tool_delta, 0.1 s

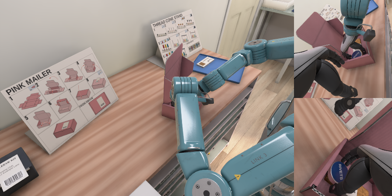R 168 659 677, 0 100 0, -88 0 47, 68, tips 15 5 124, 21 88 125, 3 88 125. L 121 545 553, 0 100 0, 1 0 -100, 73, tips 15 -3 124, 21 -90 125, 4 -90 125. Base. Camera 698, 0 65 76, 100 0 0

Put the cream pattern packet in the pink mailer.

R500500498500500500501t500499500i500501500m501501500 L500500500500500500499t500500500i500500500m500500500
